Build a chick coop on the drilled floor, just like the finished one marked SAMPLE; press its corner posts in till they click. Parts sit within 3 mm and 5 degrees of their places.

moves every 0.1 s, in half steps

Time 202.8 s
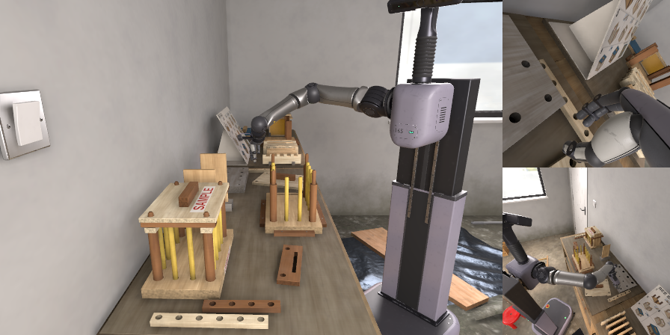C516 R500596614500600500491500600030t513518605i520561606m505560605r492534555e568522619

R484560596500534500500
R485550582500522500500
R489536562502512501500
R496520536
R500508516
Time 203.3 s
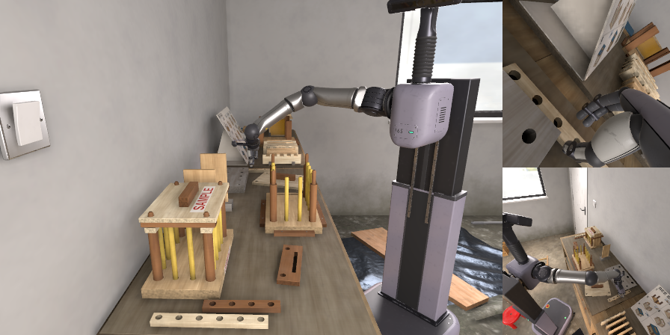C516 R498605629500600500504500600030t513518605i520561606m505560605r492534555e563525613

hold
hold
hold
R503506500500502500500
R503516500
R503524500
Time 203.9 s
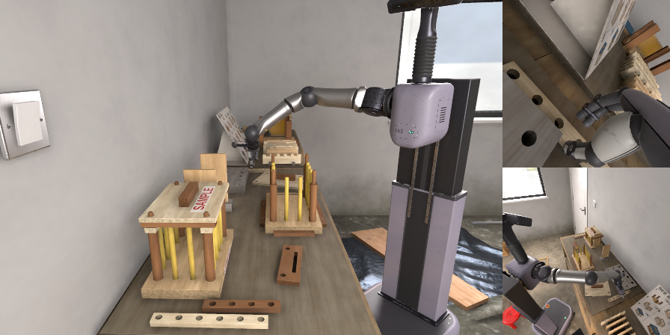C516 R498607630500600500505500600030t513518605i520561606m505560605r492534555e563525612

R503526497
R501524498
R501518498
R501510498
hold
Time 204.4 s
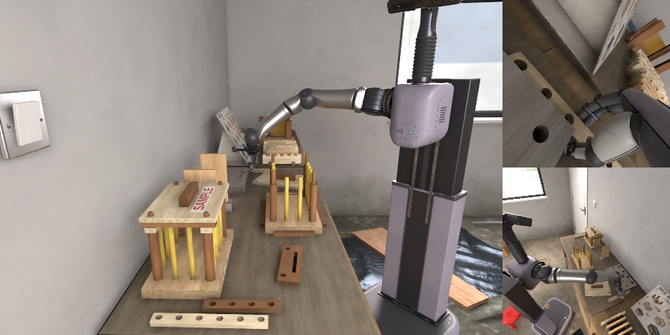C516 R498612629500600500505500600030t513518605i520561606m505560605r492534555e561527609

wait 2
Rt500506500i500494500m500496500
hold
Ri500494500m500496500
Rt500500499i500495500m500496500
Ri500499499m500495500
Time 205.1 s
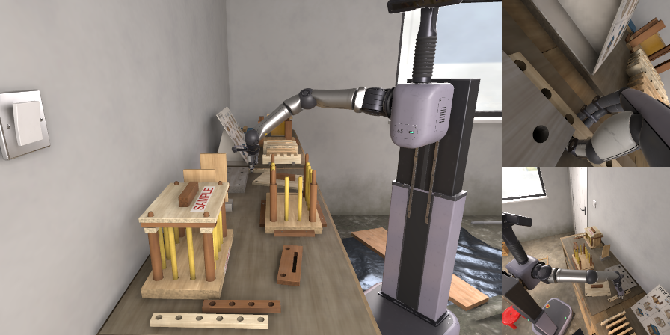C516 R498612629500600500505500600022t513522605i520556606m505557605r492534555e561527609

Rt500503499i500497499m500499500
Rt501509499i500496499r500500499
Rt501514498i499494499m500498499r500500497
R503486500t501514497m500496498
R503464500i499492498m499495498
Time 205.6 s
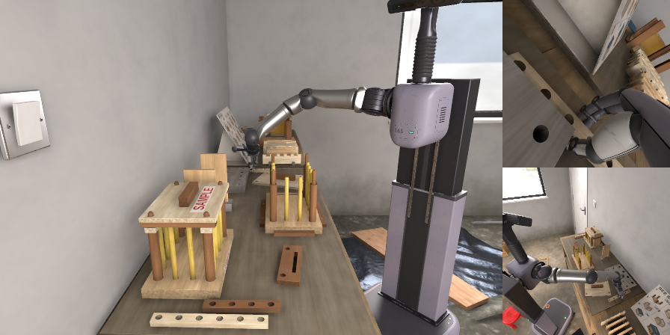C516 R498612629500600500505500600020t512523605i520555606m506556605r492534553e561527609

R503432497499498502500m499494498r500500498
R504402495499492502500r500500498
R506386484500482500500r500500498
R508382465500470500500
R511390438500462500500r500500498
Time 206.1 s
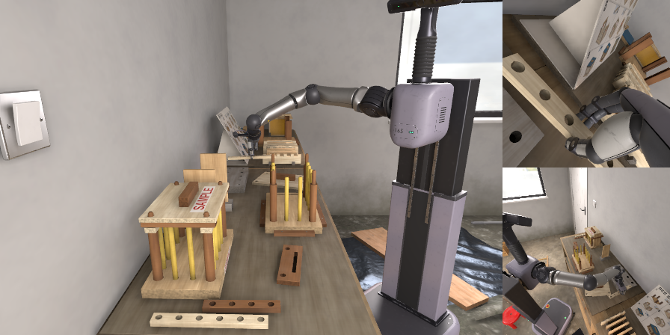C516 R498592627500600500496500600019t512523605i520555606m505556605r492534550e570524621

R514406412502458501500
R515424392502456501500
R519436382503456500500t502512497r500501498
R520444378501456498500
R521446376500456500500
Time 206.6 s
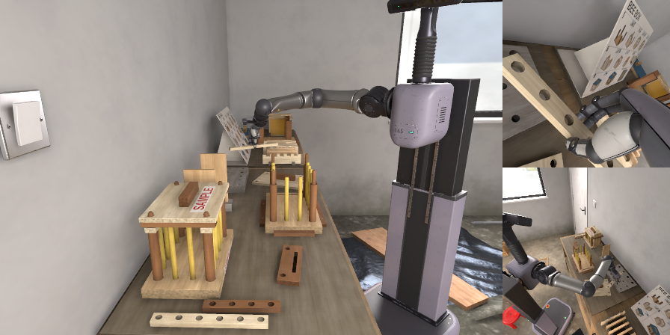C516 R501576606499600500465499594020t513523605i520555606m505555605r492535548e573527625

R521448376498456499500e484458481
R519450375498456499500m500495498r500501499e481450473
R519452375498454499500e479442466
R519454372500454500500e480438462
R519458372500456500500
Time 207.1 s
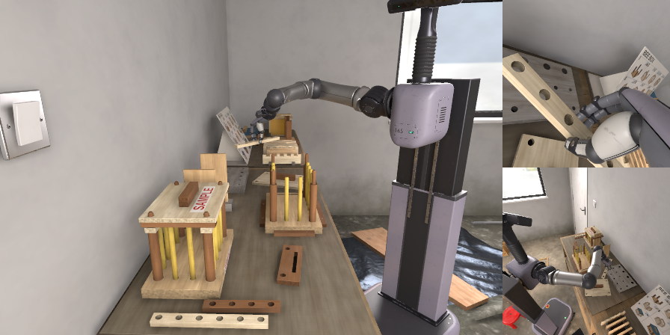C516 R505565579499600500436500576019t513523605i520555606m505555605r492536547e569516619

R521464371500456500500
R521468371498456499500
R521474371498456499500
R522478369498456499500
R520482368497456500500
